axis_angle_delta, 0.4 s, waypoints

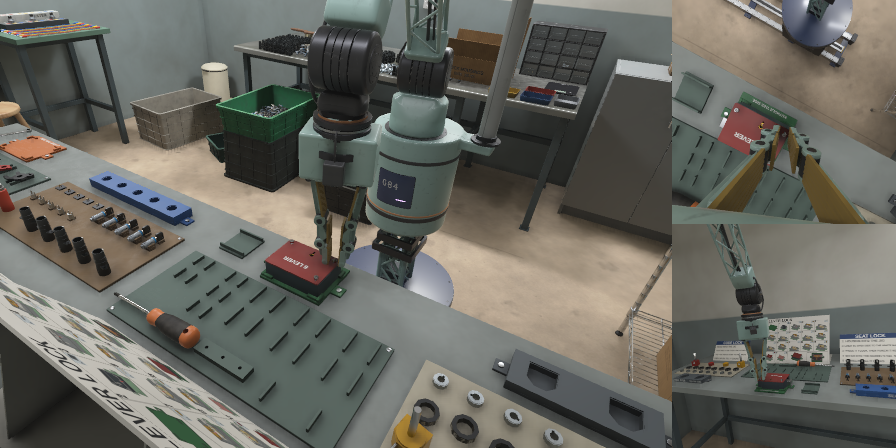R 716 121 917, 0 0 -100, -35 94 0, 17. Base. Camera 1243 420 1386, -72 -41 -56, -52 85 5

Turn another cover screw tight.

position: 0.3 0.0 1.7; rotation: 0.00 -0.01 1.00 15.3; gripper: 1.4
base: 0.0 0.1 0.0
